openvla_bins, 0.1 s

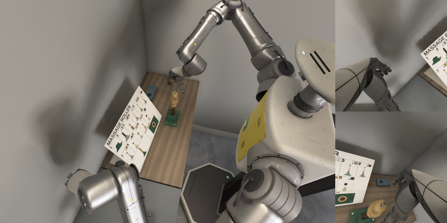R 40 -147 946, -5 61 79, -61 -65 46, 71, tips 9 -9 133, 16 110 135, 6 47 81, -11 43 71. L -267 265 592, -4 60 80, 91 34 -22, 104, tips 9 10 133, 25 -112 135, 7 -113 135, -11 -113 131. Base. Camera 982, 4 -60 -80

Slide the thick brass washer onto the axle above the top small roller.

114 121 132 129 123 122 138 129 131 128 128 125 128 128 128 128 128 128 128 128 128 128 128 128 128 255 128 128 128 128 128 128 128 128 128 128 128 128 128 128 128
